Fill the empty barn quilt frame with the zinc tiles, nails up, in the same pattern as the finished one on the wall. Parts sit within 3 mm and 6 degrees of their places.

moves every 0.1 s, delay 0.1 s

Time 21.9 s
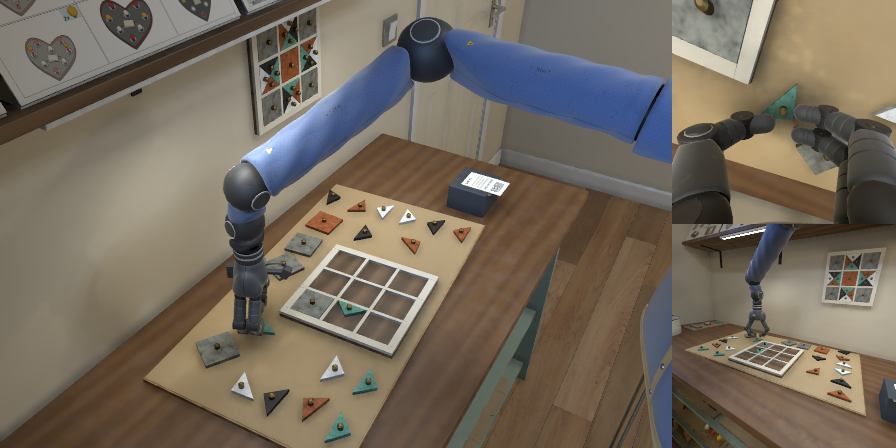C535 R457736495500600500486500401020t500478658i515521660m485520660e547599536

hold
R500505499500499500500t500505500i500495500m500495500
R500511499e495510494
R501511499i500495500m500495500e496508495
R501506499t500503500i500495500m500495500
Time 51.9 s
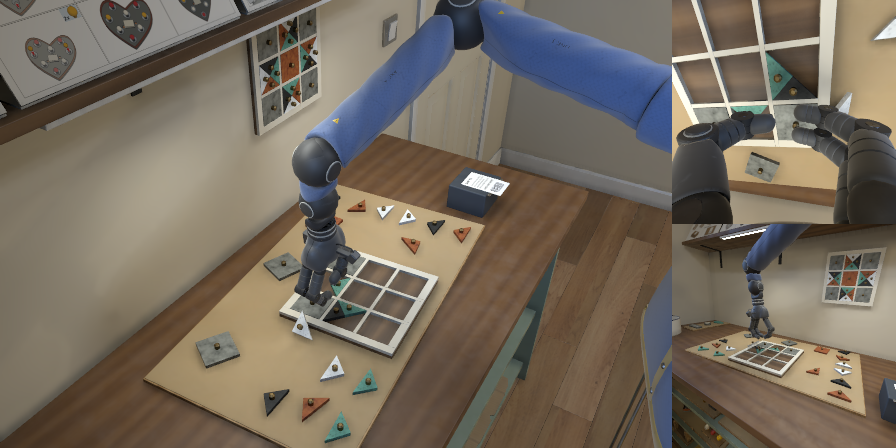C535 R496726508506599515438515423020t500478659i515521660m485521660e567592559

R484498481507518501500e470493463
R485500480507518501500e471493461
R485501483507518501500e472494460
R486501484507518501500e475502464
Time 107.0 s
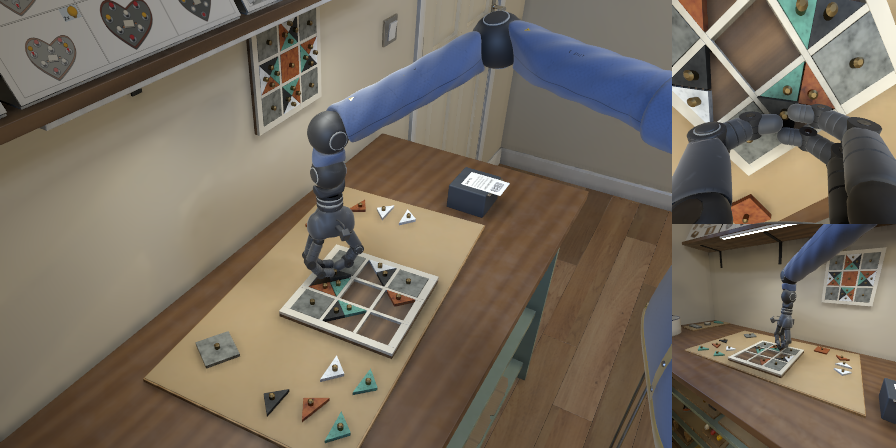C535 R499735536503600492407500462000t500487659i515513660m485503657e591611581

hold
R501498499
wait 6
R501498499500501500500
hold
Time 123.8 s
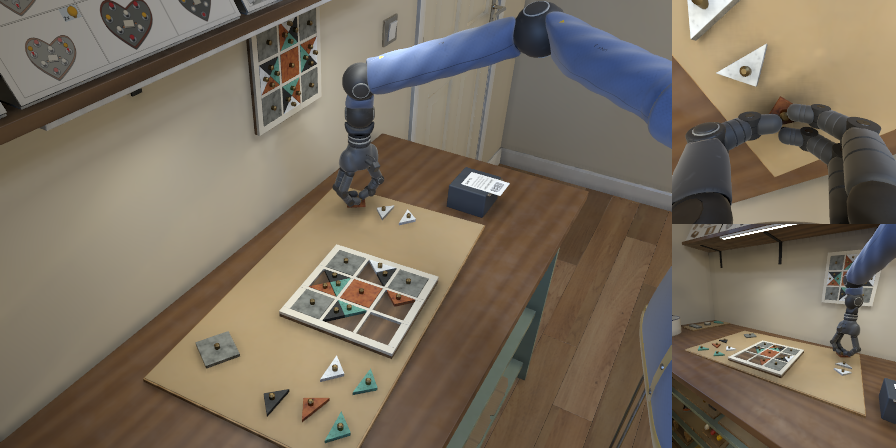C535 R516735614500600500413500450000t500486658i515513661m485504657e617609593

R502485463500496498500e498492499
R502491454500495498500e493493497
R502496449500495498500
R503499448500495498500
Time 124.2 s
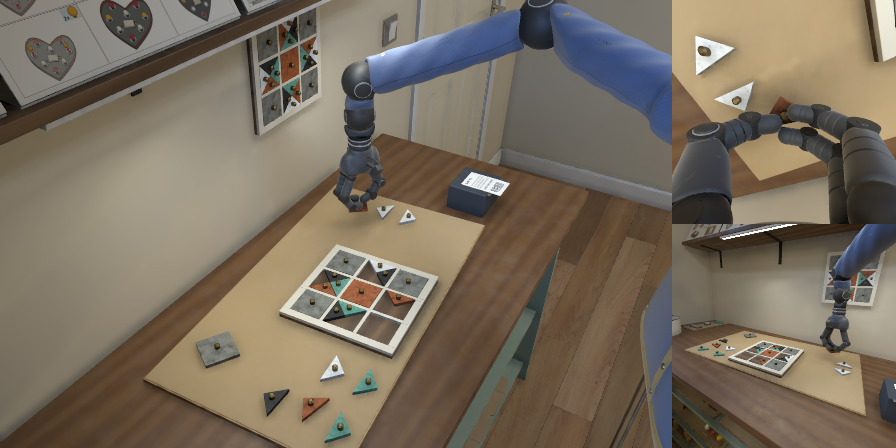C535 R517730597502600501417502444000t500486658i515513661m485504657e617604593

R502498448500495498500
R502498447500494498500e487498495
R502498447500494498500
R503498448499495498500t500508496i500490495
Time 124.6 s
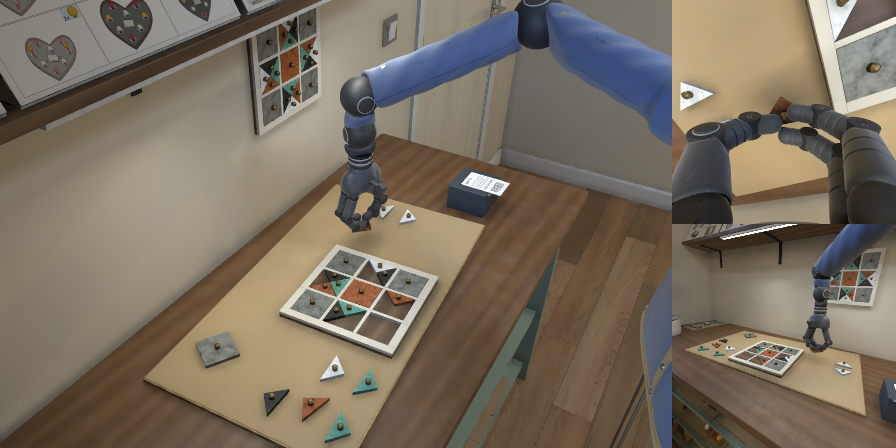C535 R518730576504600502422505438000t500486658i515513661m485504657e615604592

R503498448499495498500
R503499449499495498500e480499491
R502499452500495498500e478500490
R501499457500495498500e480501491
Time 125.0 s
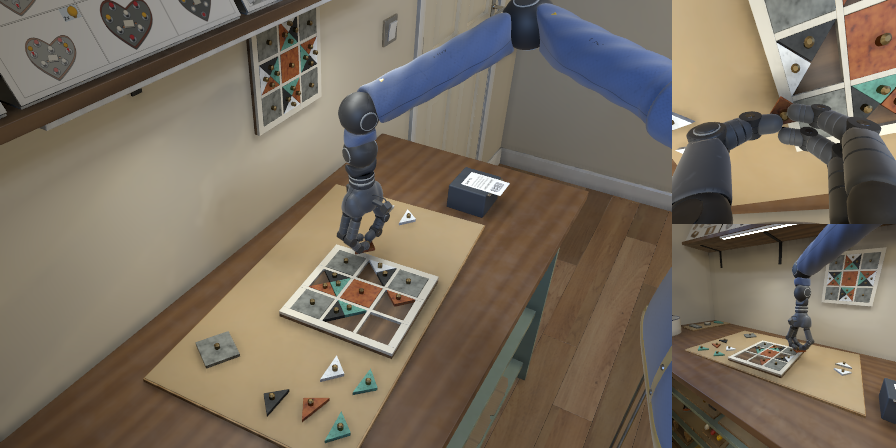C535 R519730554507600502427506432000t500486659i515513661m485504657e608603589

R502502468499496498500
R502505480499496498500
R501507491
R500508497
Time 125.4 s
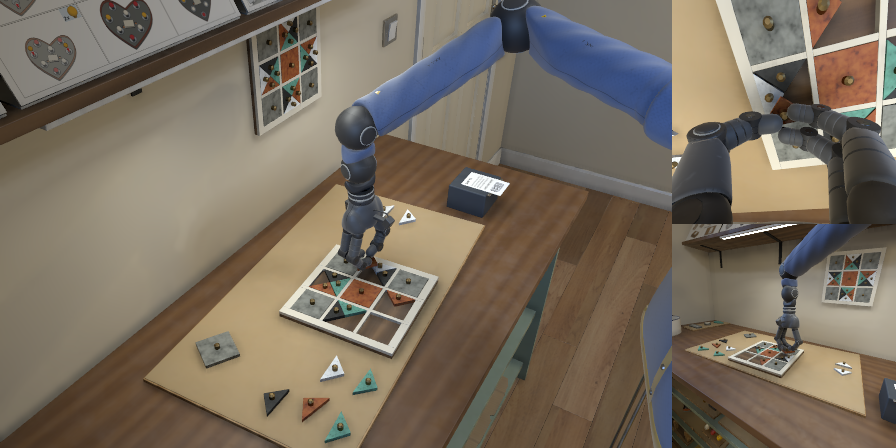C535 R519732543509600503431508428000t500487659i515513661m485504657e601604586

R501506499
R501503498
hold
hold
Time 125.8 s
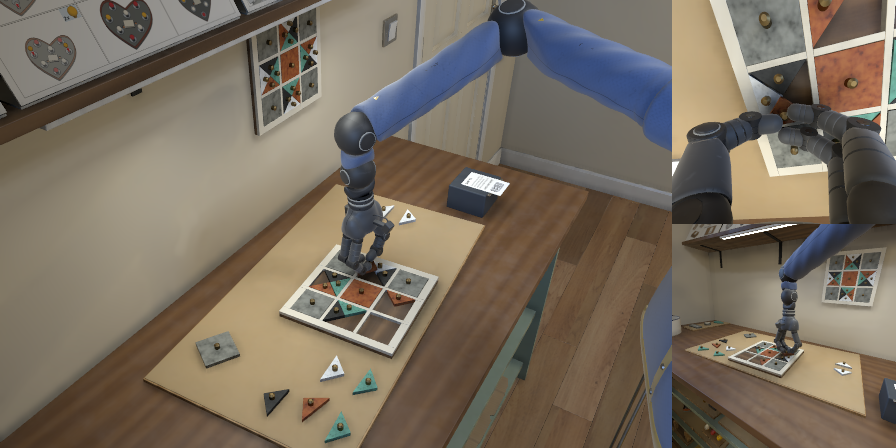C535 R519735542509600502431508428000t500487659i515513661m485504657e600605585

hold
hold
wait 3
R501500500499501501500
R501501500498501502500
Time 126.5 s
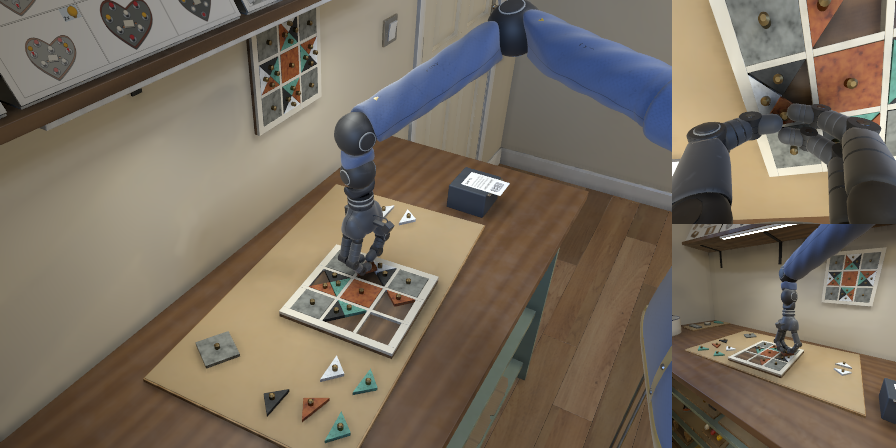C535 R519735542509600502431508428000t500487659i515513661m485504657e600605585

R502502500
R501501500
R498501498
R496500497
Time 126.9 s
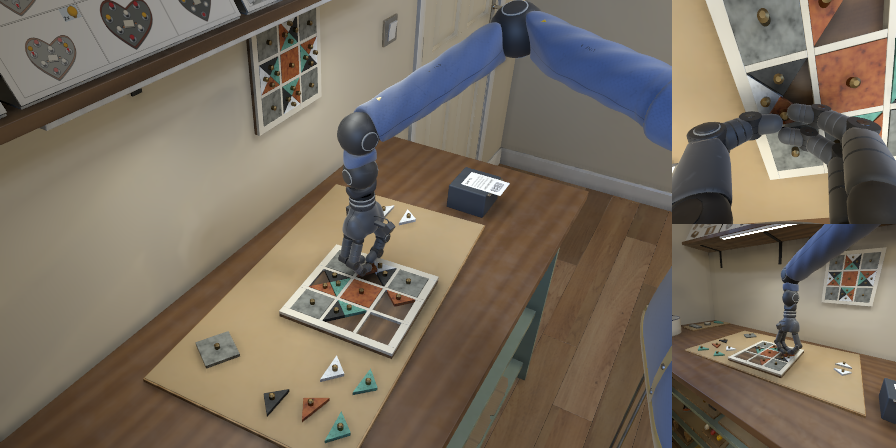C535 R519736543507600500430506428000t500487659i515513661m485504657e602607586

R498501498499500502500t500507497i500489494m500499500
R501502499499500504500
R502502500499500506500
R502503500498500506500
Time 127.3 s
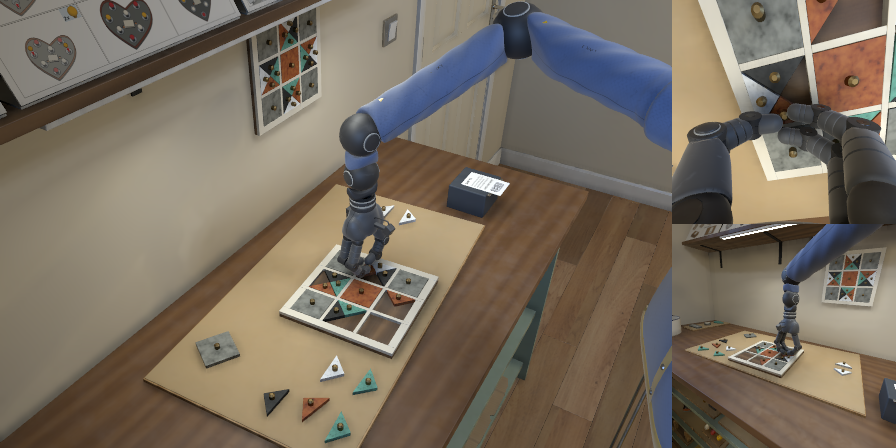C535 R518737542504600500430502428000t500487659i515513661m485503657e603608587

hold
hold
R500500498500500501500
hold
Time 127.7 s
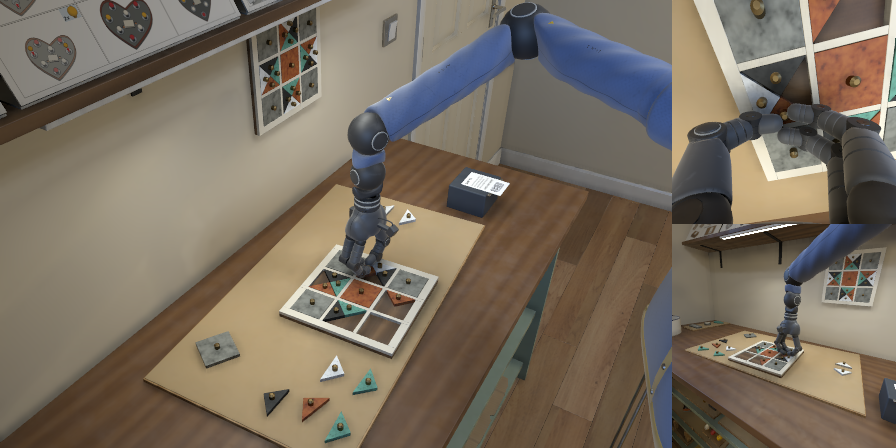C535 R518738543500600498430498428000t500487659i515513661m485503657e607609589

R501500499
hold
Rt500505497i500491495
Rt500502499i500497499
R501499499t500499500i500501500m500501500
R501496499t500498500i500502500m500502500
R501492499t500496500i500504500m500504500
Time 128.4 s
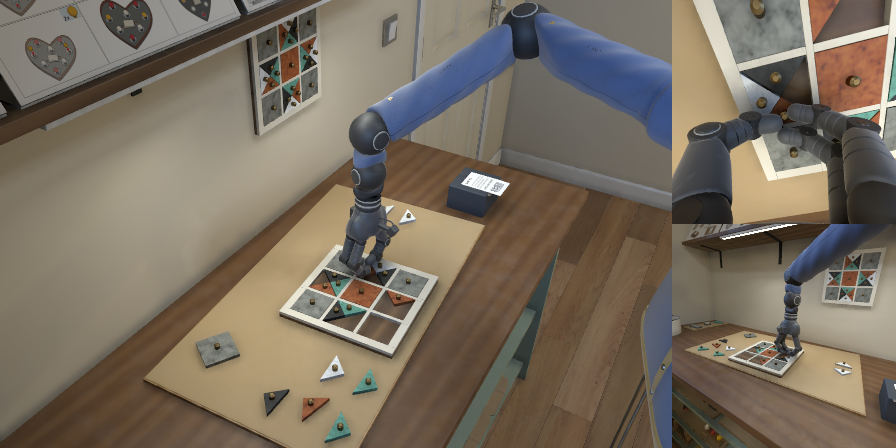C535 R518738543499600498430498428000t500486659i515513661m485503657e608609590

R501489498t500495500i500505500m500505500e501495500
R502487500t500493500i500507500m500514502e500493499
R506487510i500504499m500513502
R512489521m500511502
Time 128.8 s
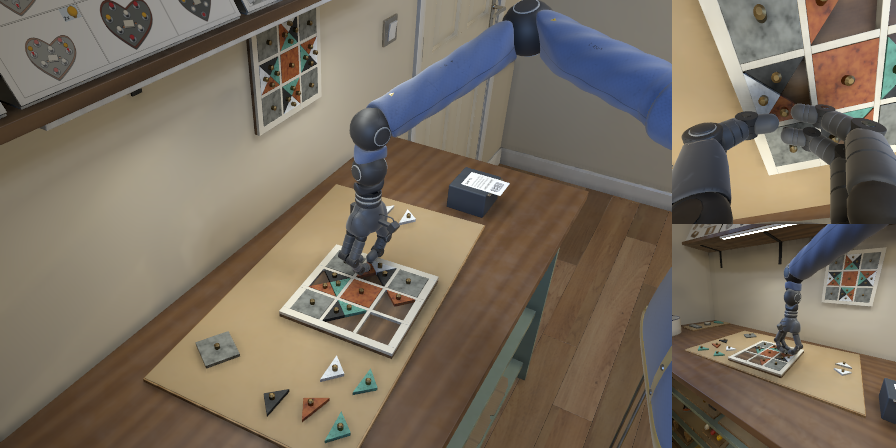C535 R519734543499600498430498428010t500481659i515518661m485509657e609606590

R519494534t500499499
R523497542501500499500m500503501
R525499546e533500511
R525498546e533499510
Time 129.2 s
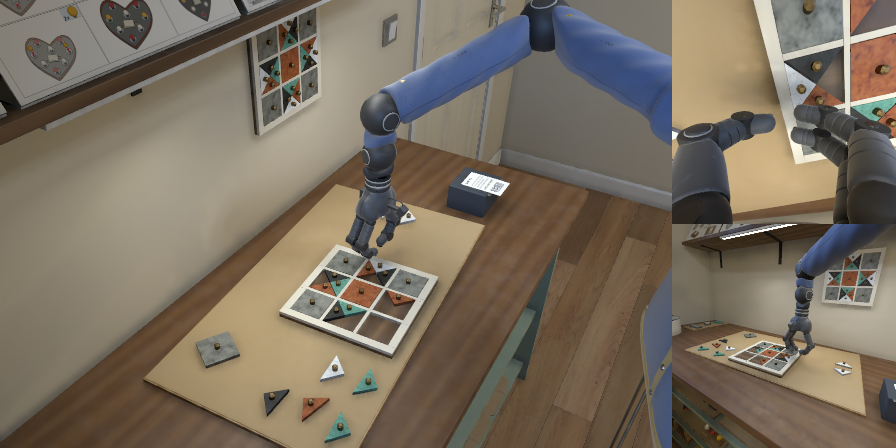C535 R526732556499600498430498428019t500478658i515520660m485520659e621606594

R525498546e533500509
R525498547
R526499547
R526499546501499500500
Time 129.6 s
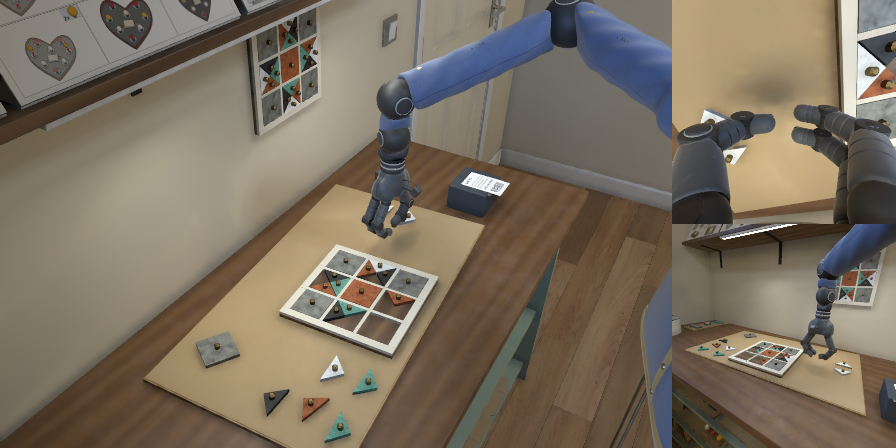C535 R536732577500600498430499428020t500478658i515520660m485520660e636606598

R523498543
R520499538e517501502
R515502527502500499500
R510505516
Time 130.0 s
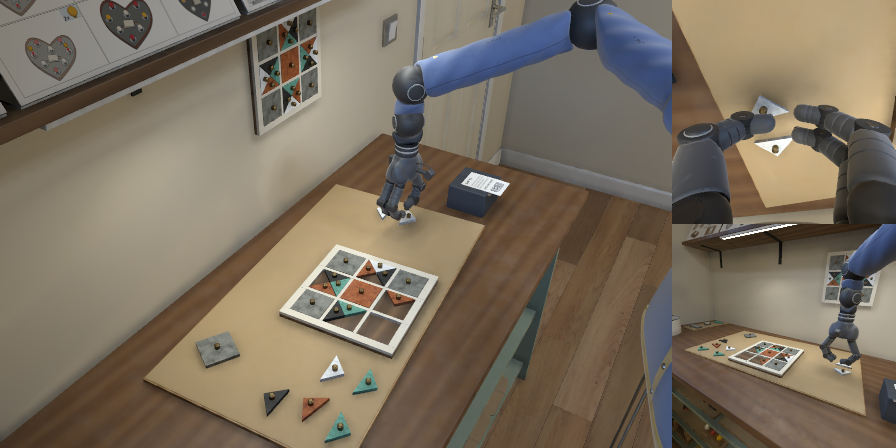C535 R546732596500600498431499428020t500478658i515520660m485520660e648607600

R505507506
R502507501
R501504499
R501501499
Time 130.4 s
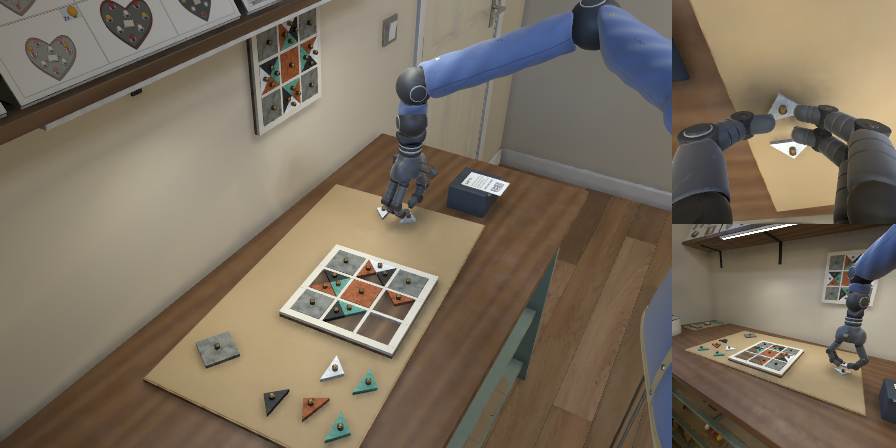C535 R548735601501600500431500428020t500478658i515520660m485520660e649608601

hold
hold
hold
R501505499t500505500i500495500m500495500e493499499
R501511499
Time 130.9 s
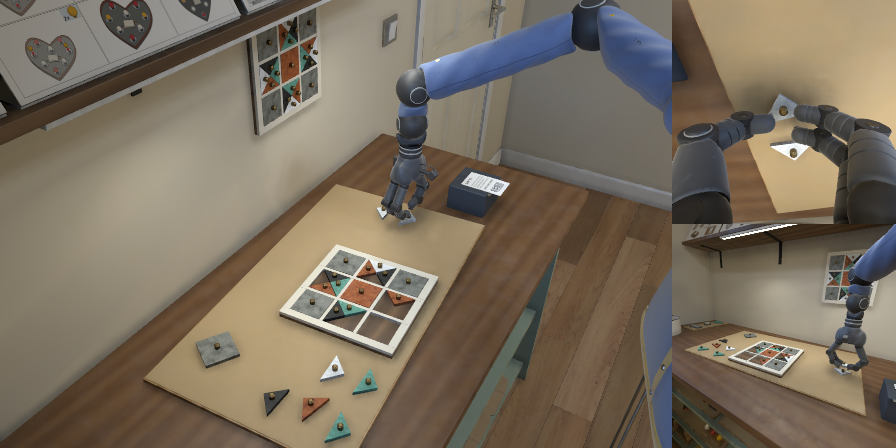C535 R549736601500600500431500428020t500478658i515520660m485520660e649608601

R501510499t500505500i500495500
R501506499t500503500i500495500m500495500
R500501499t500503500i500495500m500495500
Ri500495500m500495500
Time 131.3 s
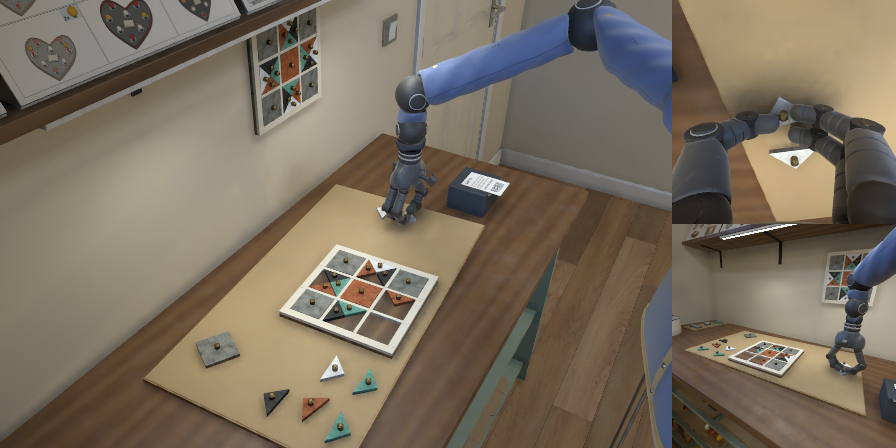C535 R548740601501600500431500428009t500483658i515515660m485515660e647608600

Rt500498500i500496500m500495500
Ri500501500m500495500
Rt500501500i500499500m500500499
Rt500504499i500498500m500499499
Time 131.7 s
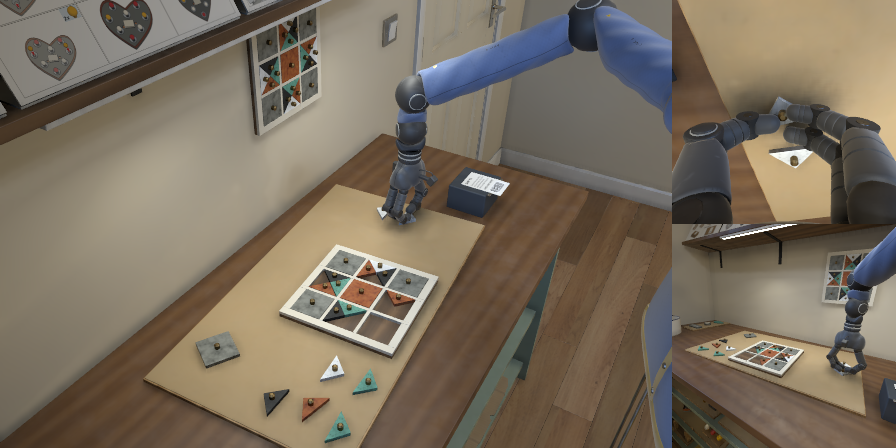C535 R548740601500600500431500428005t500483658i515511659m485509660e647609600

Rt500507498i500496499m500498498
Rt500507497i500494498m500496498
R501497499t500507497m500496498
R501492499i500492497
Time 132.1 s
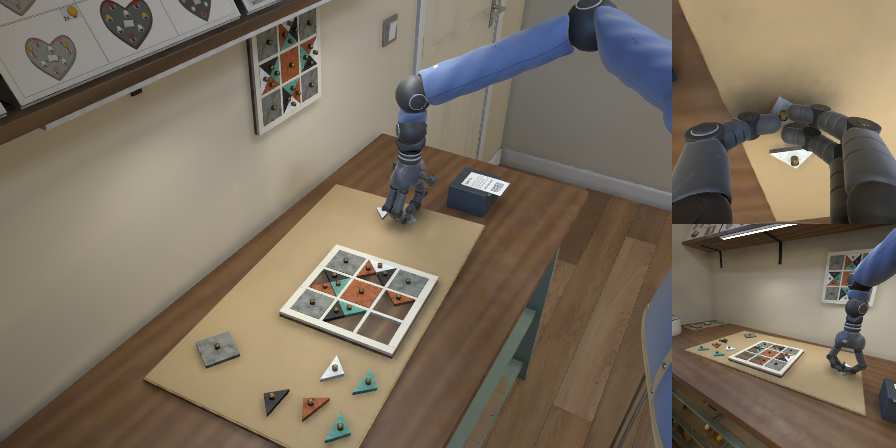C535 R548740601500600500431500428002t500485658i515512660m485507658e647609600

R501486499t500507496m500498499
R499481497i500491496m500498500
R492478489500501501500
R484479479
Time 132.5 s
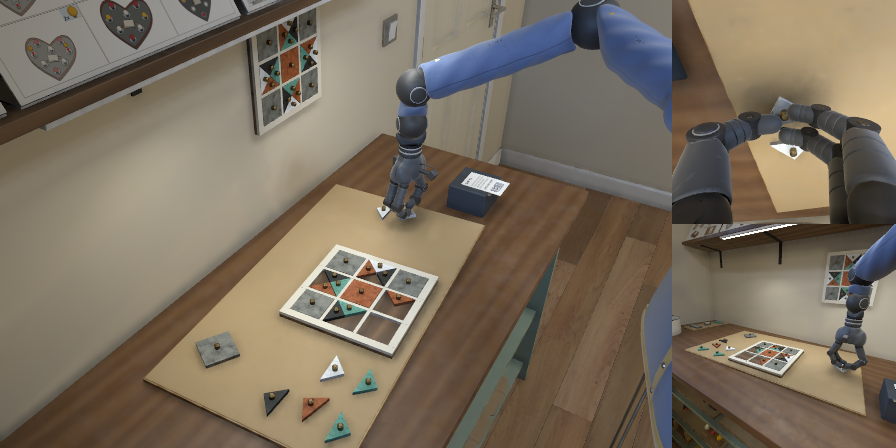C535 R548735601500600500431500428000t500486658i515513661m485504657e649607601

R475485469501501501500
R468491462t500508496i500490495e468494495
R466496459501501501500e462495493
R465497458e462496492
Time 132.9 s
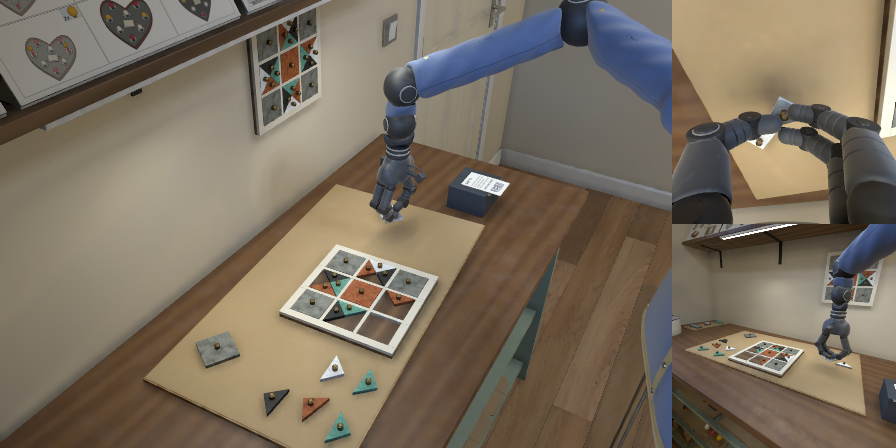C535 R536730587498600501430500429000t500486658i515513661m485504657e641605599

R465499457501501502500e460500490
R465498458e460502489
R466498458500501502500e461502488
R465498457500501502500e462501487
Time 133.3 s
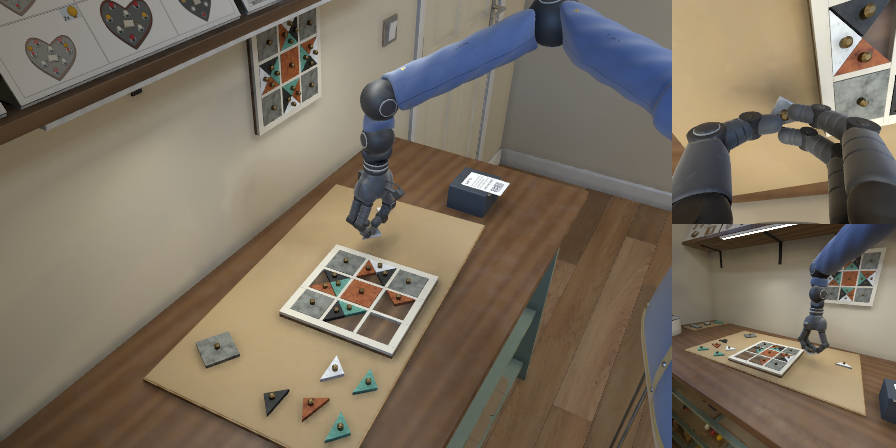C535 R521730570497600502429499430000t500487659i515513661m485504657e624604595

R465499457501501502500e459501484
R464498457501501502500
R465497457501501502500
R466498458500501502500
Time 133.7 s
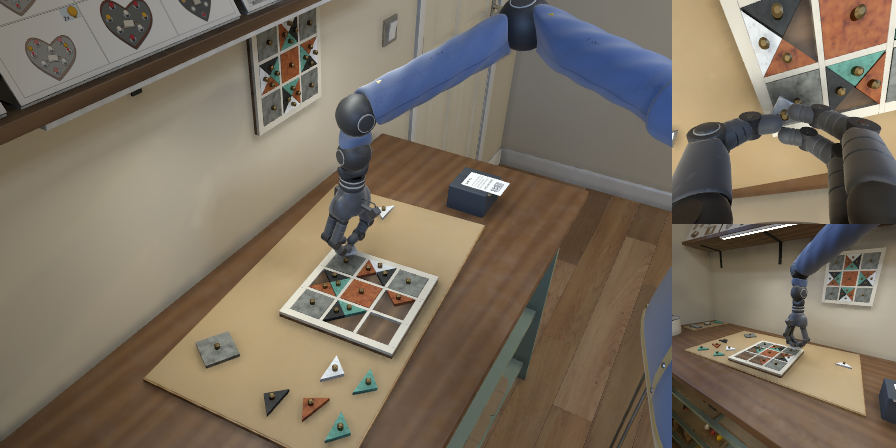C535 R506730552495600504428498431000t500487659i515513661m485504657e606603588

R468498461500501502500e465502481
R472499466501501502500e469501482
R479501475501501502500e477503486
R488505483500501502500
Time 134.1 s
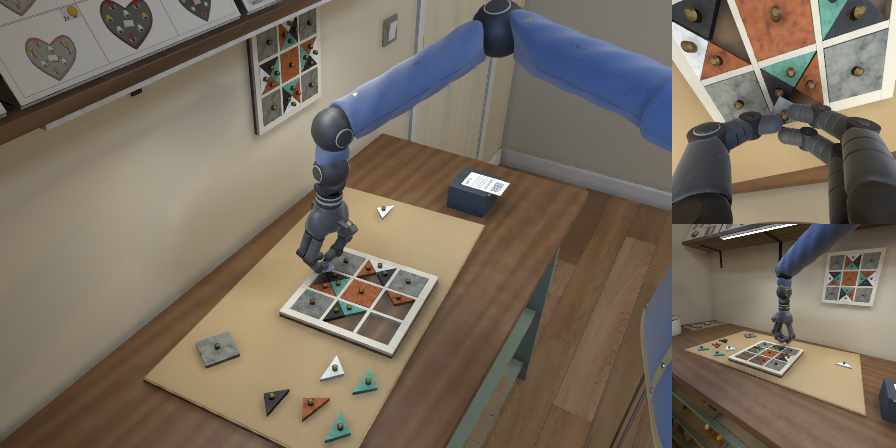C535 R493730537492600505427498432000t500487659i515513661m485504657e590604580

R495507492t500507496i500488494
R500508498
R501506499
R501503499
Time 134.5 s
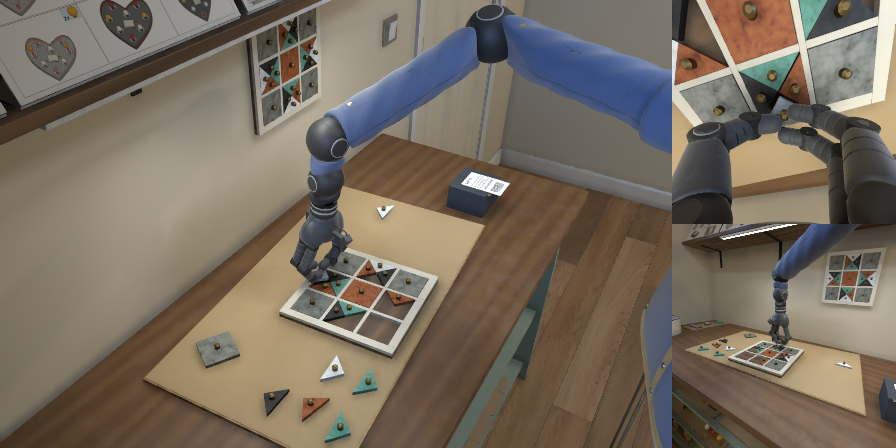C535 R490734534491600504426496433000t500486659i515513661m485504657e586606577

hold
hold
hold
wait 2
R500499499501500500500
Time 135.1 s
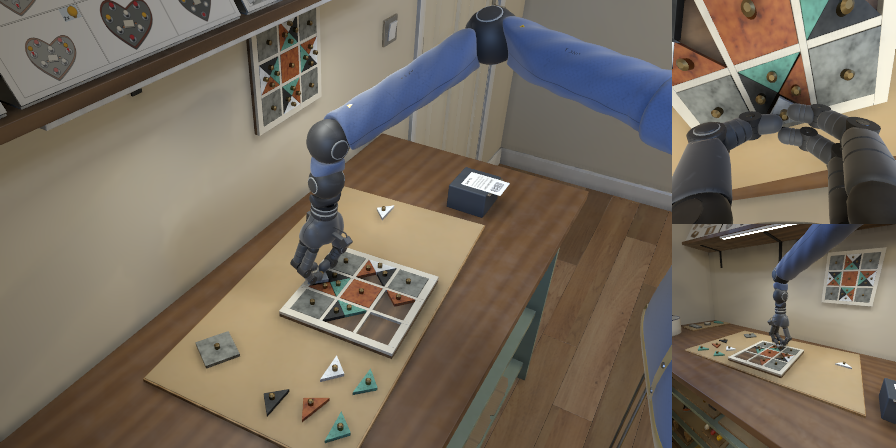C535 R490735534491600504426496433000t500486659i515513661m485504657e586607577

hold
hold
hold
R501499499498500500500
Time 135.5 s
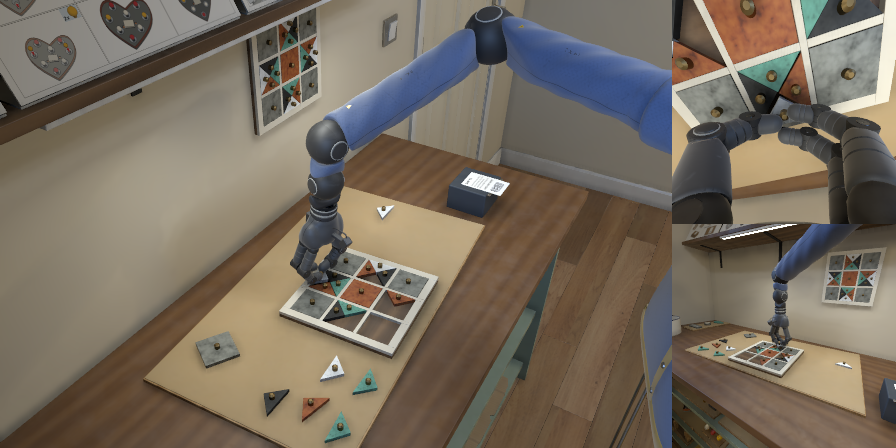C535 R490735534491599505426497433000t500486659i515513661m485504657e586607577

R501500500497500500500
R501501501
R501502499
R503501497
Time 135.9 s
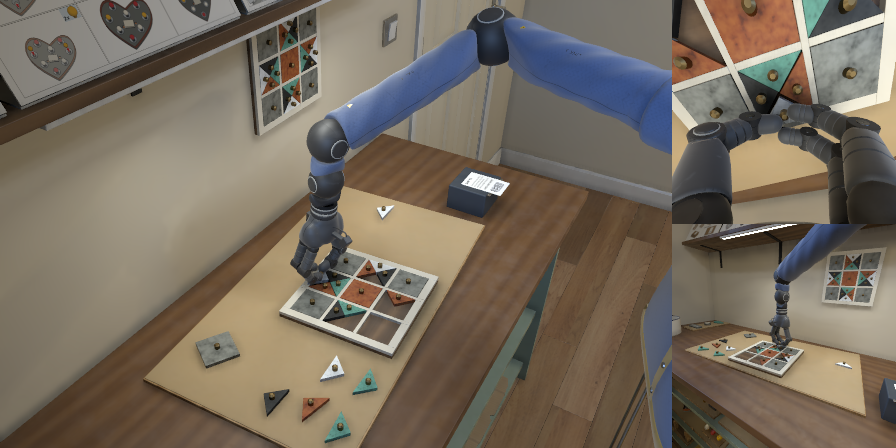C535 R490736534491600502426495433000t500486659i515513661m485504657e587608578

R504500496
R503501497499500499500
R501501498499500498500
R500501500499500497500
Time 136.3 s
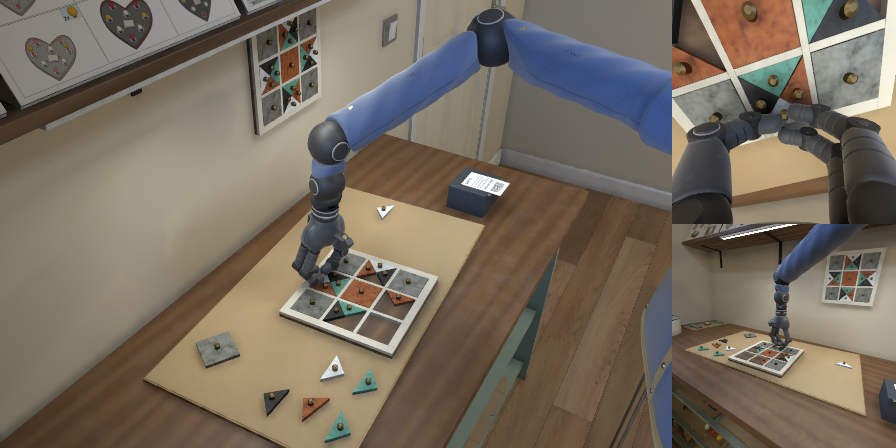C535 R491737534492600501426495433000t500486659i515513661m485504657e587608578

R500500501499500497500
R500501501498500495500
R499502499497500494500
hold
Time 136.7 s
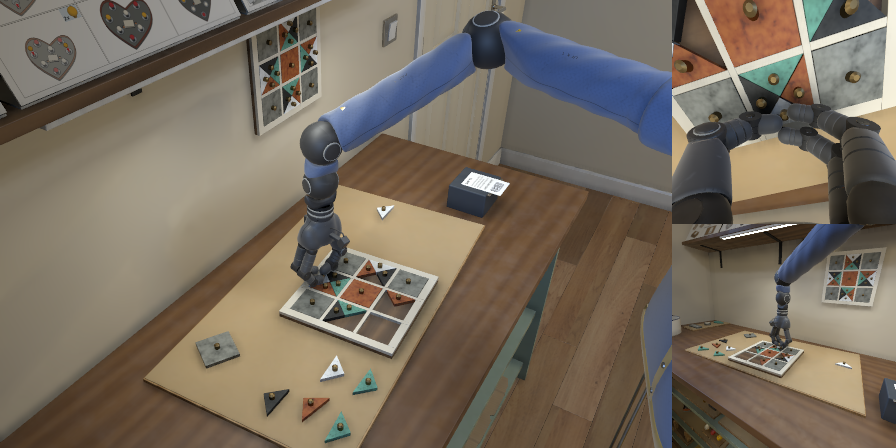C535 R491738534498600499426498433000t500486659i515513661m485504657e585609576

hold
R500500499500500500500t500506497i500488493m500499500
hold
hold
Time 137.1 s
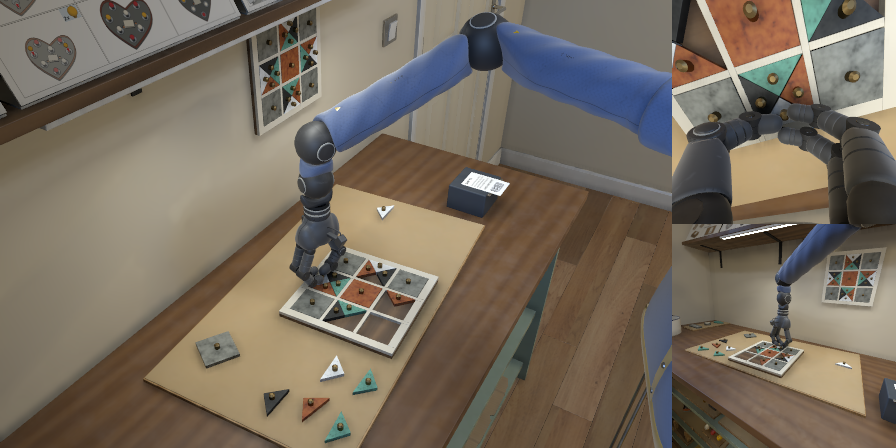C535 R491738534501600497426499433000t500486659i515513661m485503657e583609575

Rt500503499i500494497
R501501499t500501500i500499500m500501500
Rt500499500i500502500m500502500
Rt500497500i500503500m500504500
Rt500495500i500505500m500505500
Rt500491500i500509500m500513501
Rt500489500i500510500m500513502
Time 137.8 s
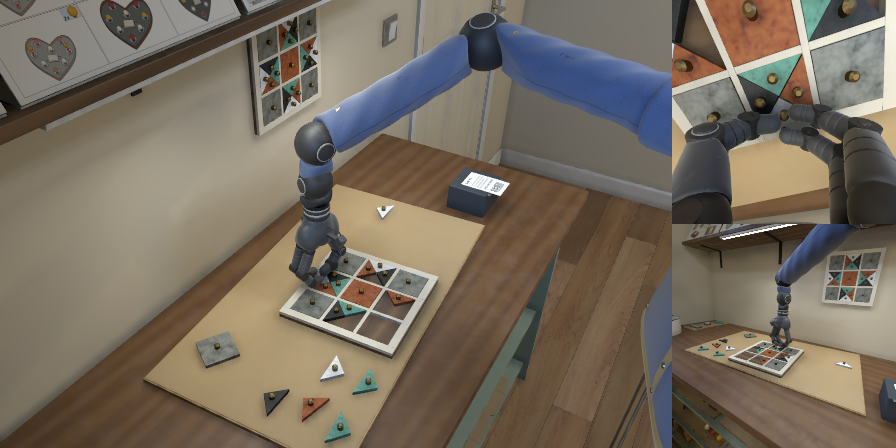C535 R491738534501600497426499433003t500484658i515515660m485506657e583610575

Rt500490501i500509500m500511502
Ri500506500m500506502
Rt500496501m500503501
hold
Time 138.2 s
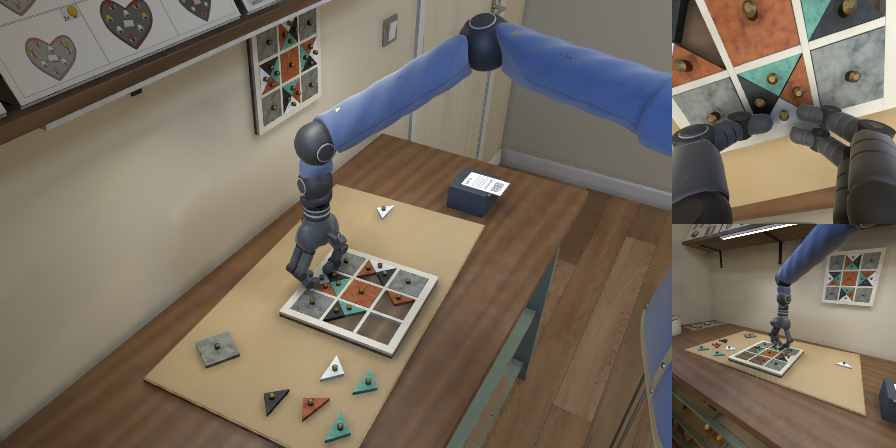C535 R491738534500600497426499433024t500475658i515524660m485519659e583610575

Rt500501501i500499500
Rt500504500i500499500
R501498499t500507499i500497499m500497499
R500496499t500508497i500495498m500495498
R500493499t500508497i500495498m500494498
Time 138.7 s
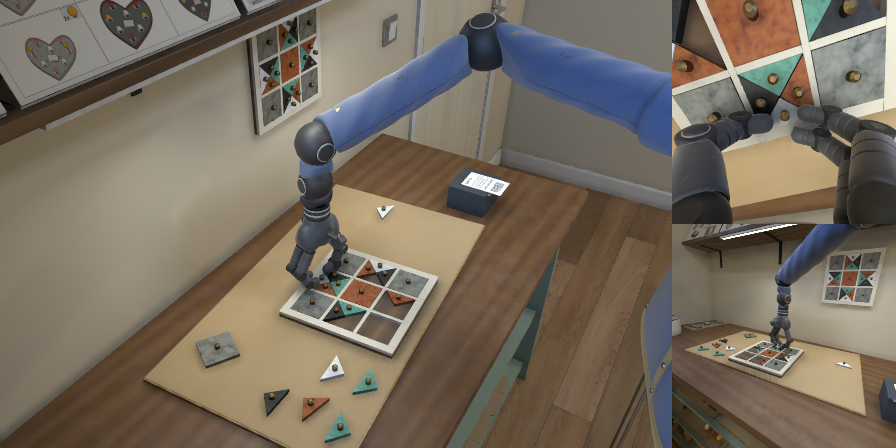C535 R491738534501600497426499433022t500477658i515524660m485520660e583610575

R501490499m500497499
R501488499t500496503i500500502m500505502e500494500
R496487494500501500500
R487488485500503500500m500505502
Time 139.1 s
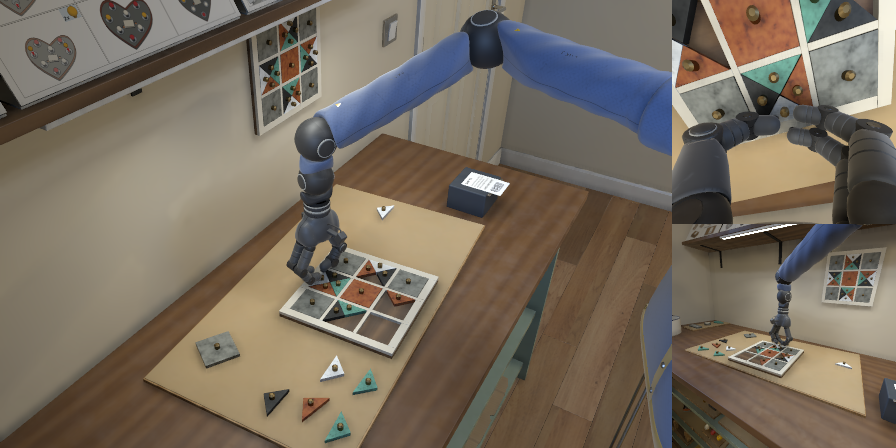C535 R491735534500600497426498433012t500484656i515520658m485516658e584608575

R478492476501504500500
R470495468501505500500
R465497463501506500500e462505467
R463498462501506500500e461505464
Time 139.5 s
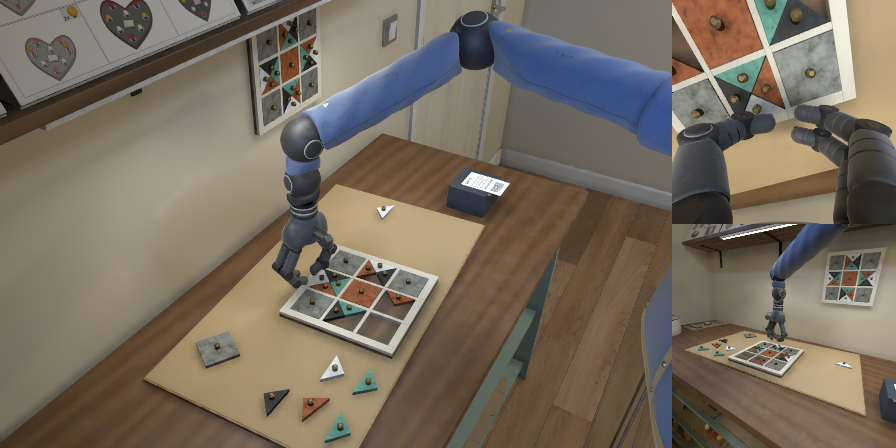C535 R482732525500600498422499437020t500478659i515521660m485520660e575607569

R463498461501506500500e462505463
R463497461501506500500
R464499461501506500500
R463499461501506501500e465502455
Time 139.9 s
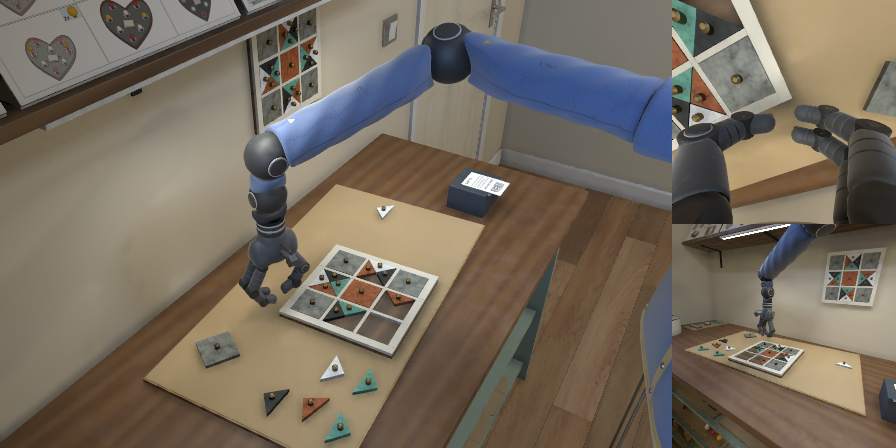C535 R466732509501600499417500444020t500478659i515521660m485520660e559608553

R462498461501506501500e465495451
R462497461501505501500e467501449
R465499462501505501500e470508451
R468499466500506501500e475510453
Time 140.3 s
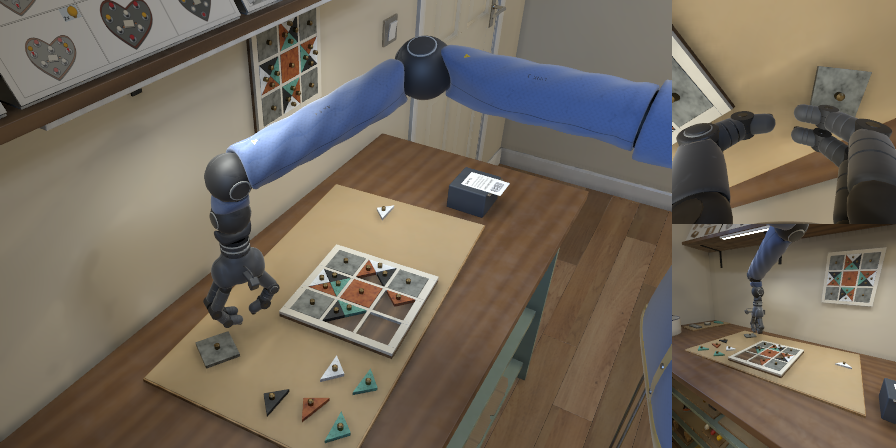C535 R449732493501600499412501452020t500478659i515521660m485520660e544608532

R474500473500506501500
R484506482501505501500
R491506490501503501500
R497509495
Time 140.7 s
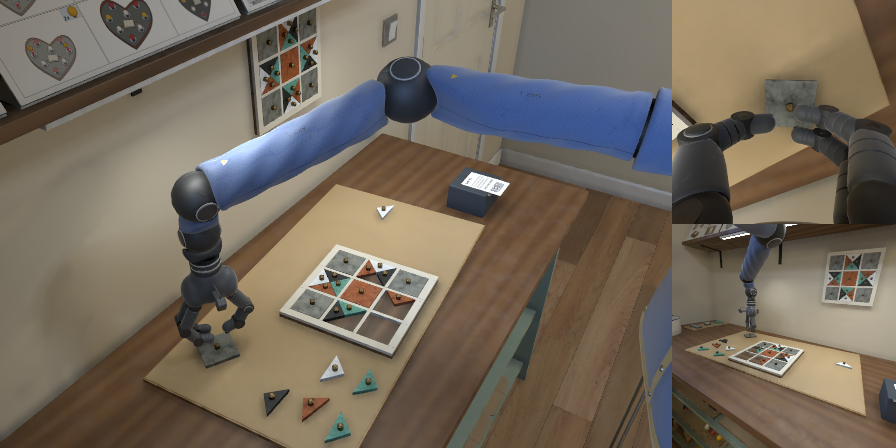C535 R438733482501600499409501459020t500478659i515521660m485520660e536612516

R500507498
hold
R501500499
hold
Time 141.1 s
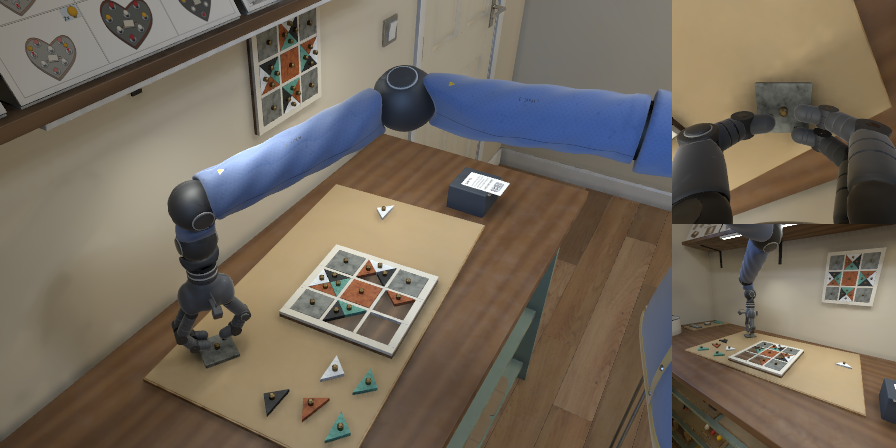C535 R437736481501600500408501460020t500478659i515521660m485520660e535614514

hold
hold
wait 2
R502499499
R503499499
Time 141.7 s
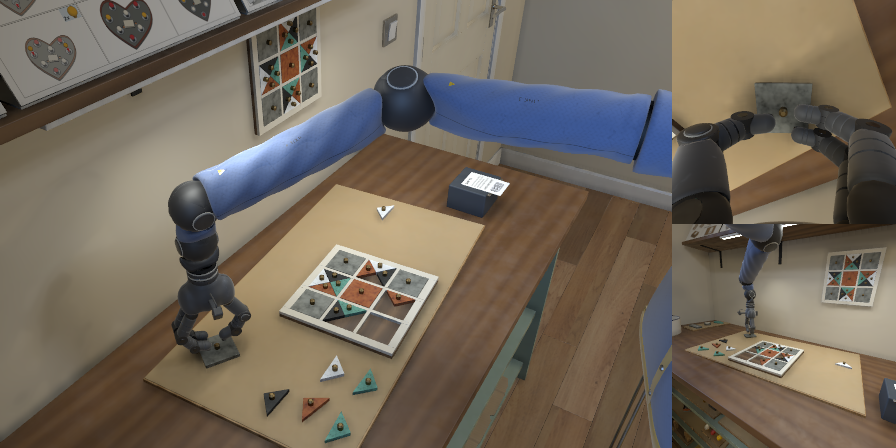C535 R437737481501600500408500460020t500478659i515521660m485520660e535614514

hold
hold
hold
R500505500t500507500i500495500m500495500
R500511501
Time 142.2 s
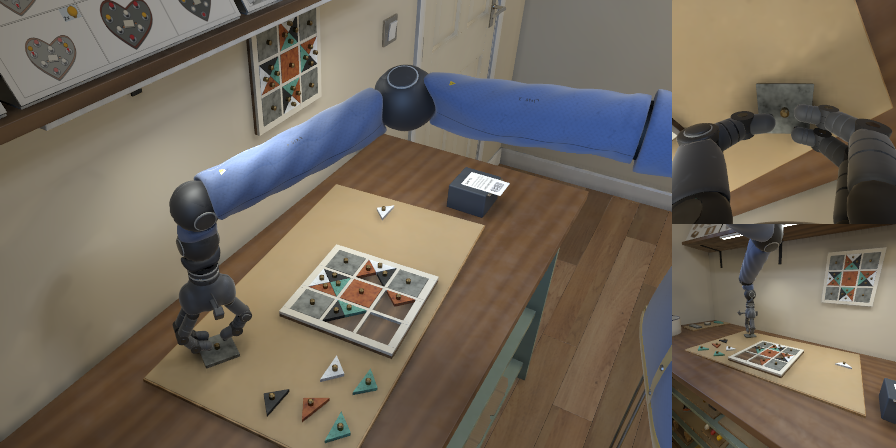C535 R437737481500600500408500460020t500478659i515521660m485520660e535614515

R501510500i500495500m500495500
R501505499t500504500i500495500m500495500
Ri500495500m500495500
R502501499t500498500i500495500m500495500
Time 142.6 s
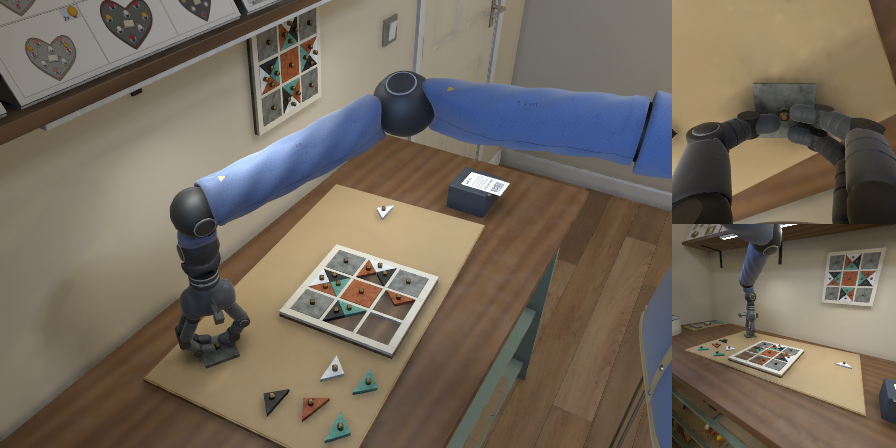C535 R437740481501600500408500460008t500485659i515515660m485515660e535617514

Ri500501500m500495500
Ri500501500m500495500
Rt500502499i500499499m500500499
Rt500505498i500496499m500499499
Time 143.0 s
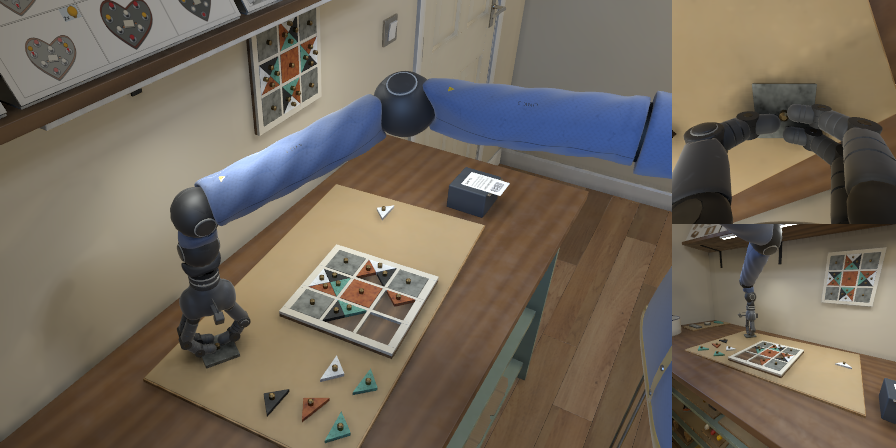C535 R437741481500600500408500460005t500484658i515513660m485509660e535617514

Rt500508497i500494498m500498498
Rt500507497i500493498m500497498
Rm500497498
Rt500507496i500492497m500497499
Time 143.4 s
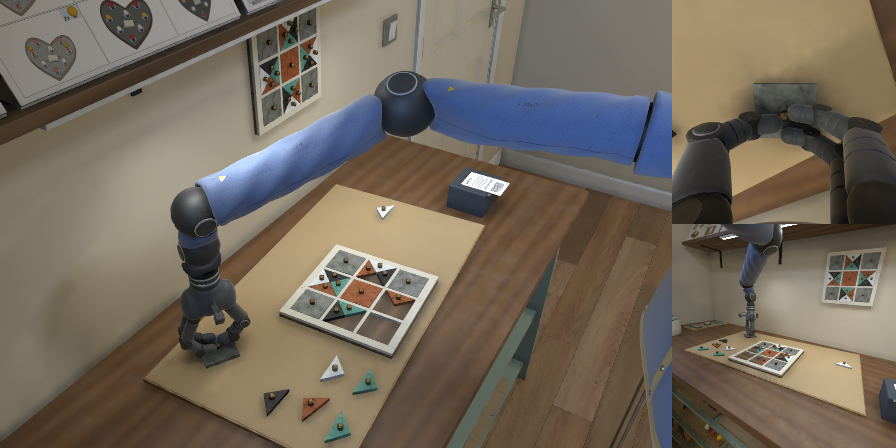C535 R437740481500600500408500460001t500486658i515514660m485506657e535617514

R501497499i500491497
R501493499
R501487499t500506497m500500501
R503482499t500505497i500492496m500501501
R513478500500498500500
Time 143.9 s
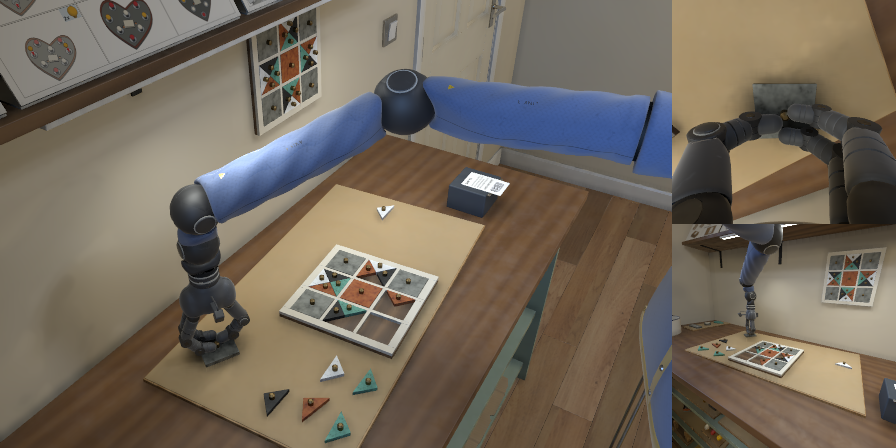C535 R437738481500600500408500460000t500487658i515513661m485504657e535616515

R525478502500494501500t500505497e512481527
R538484505500492501500
R547491506500491500500t500506497i500492496
R552498506499490500500t500507496i500491495m500499499
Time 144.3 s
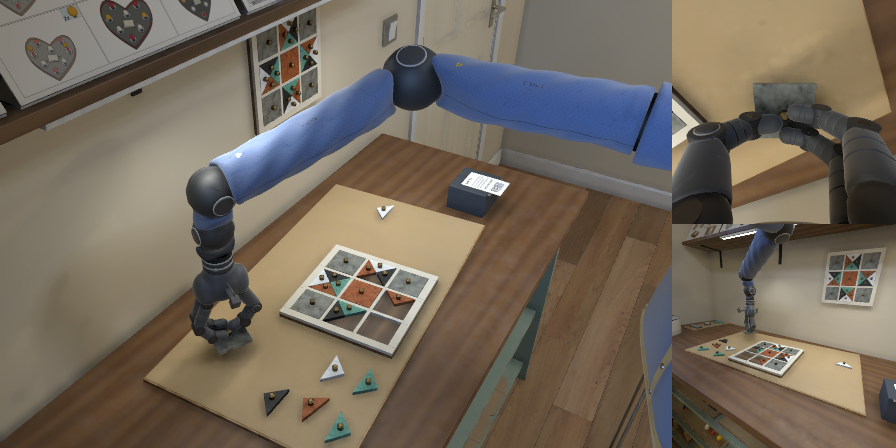C535 R446730483499600500412499453000t500487659i515513661m485505658e541607527

R553498506499490500500e527495541
R553499506500491500500t500508495i500490495m500498499e527494538
R554499505500491500500e527494535
R554499505499490500500
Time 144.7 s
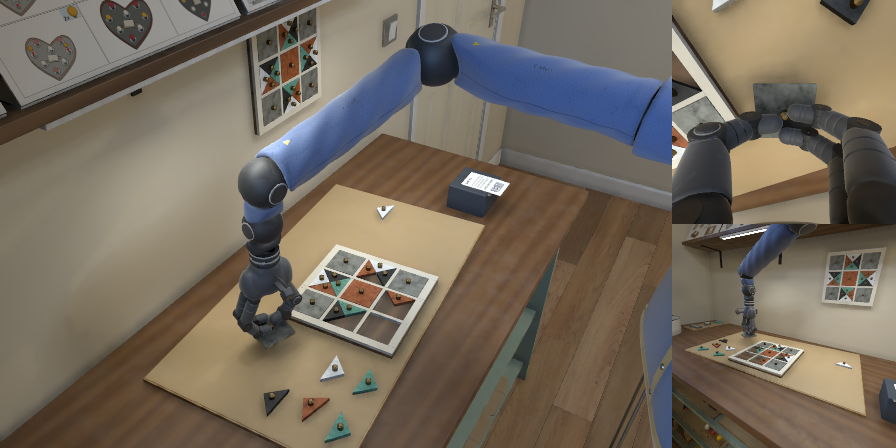C535 R468730486497600500419498441000t500487659i515513661m485504657e553604545

R553499506499490500500
R553499506500490499500
R553499506500490499500e527498527
R553499506500490500500e529497527
